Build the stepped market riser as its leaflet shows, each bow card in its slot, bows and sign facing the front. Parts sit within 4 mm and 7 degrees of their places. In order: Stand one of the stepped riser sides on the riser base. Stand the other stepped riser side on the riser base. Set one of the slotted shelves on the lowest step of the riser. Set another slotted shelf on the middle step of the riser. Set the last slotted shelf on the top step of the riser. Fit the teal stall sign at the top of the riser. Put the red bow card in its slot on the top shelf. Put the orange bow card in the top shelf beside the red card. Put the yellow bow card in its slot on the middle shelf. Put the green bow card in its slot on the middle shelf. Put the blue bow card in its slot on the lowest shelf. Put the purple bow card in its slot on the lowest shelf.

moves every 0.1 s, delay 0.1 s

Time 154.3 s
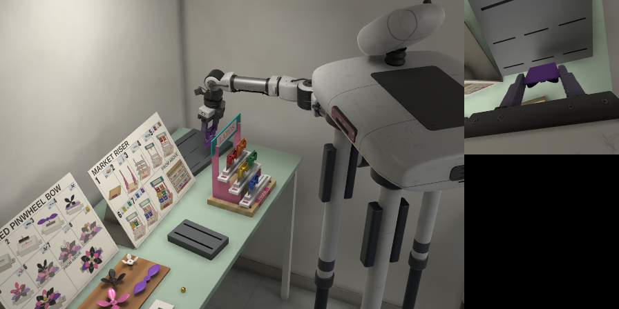C533 R479800759488599508556500583059e567738716

R512450488
R514450486499499499500
R515450484499498499500
R516451484
R519453483499499499500e520479500
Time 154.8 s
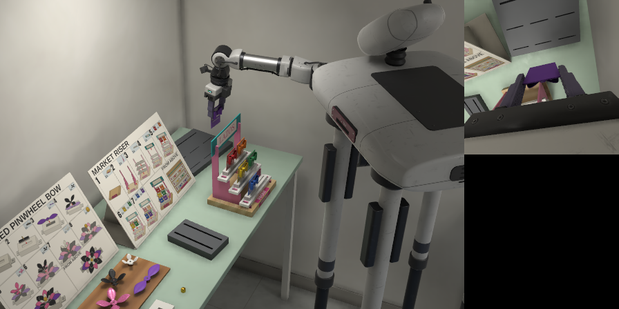C533 R486773751489599508555499584059e577724718

R521454481498498499500
R523457478
R526460475499498499500
R530467472
R534476470499498499500
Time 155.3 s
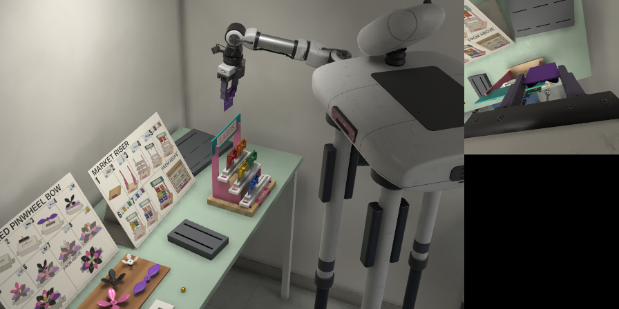C533 R498749740489599507552500585059e590712718

R535489469
R534503468499499499500
R532517468499499499500
R530528468498498499500
R526538471
